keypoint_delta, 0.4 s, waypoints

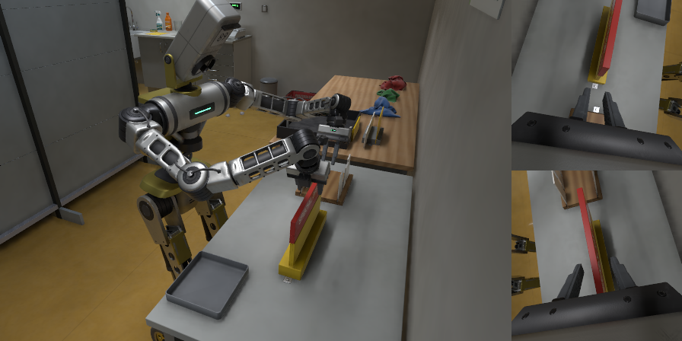R 164 539 896, 19 87 45, 92 0 -39, 50. L 262 564 1126, -20 86 -46, -92 0 39, 24. Base. Camera 777, 0 47 88, 100 -1 0

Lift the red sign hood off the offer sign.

R506563534500501499500500499 L499499500501501500501501500
